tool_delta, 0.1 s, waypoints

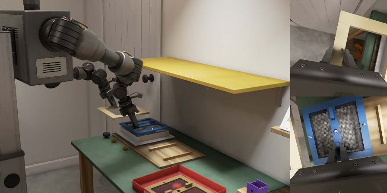R -52 596 1808, 36 91 20, 51 -1 -86, 11. L -191 579 2112, 38 90 23, 51 1 -86, 36. Base. Camera 1456, 0 24 97, 100 0 0

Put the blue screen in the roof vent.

R496500508501499501489 L500501499499500501464 B501500500
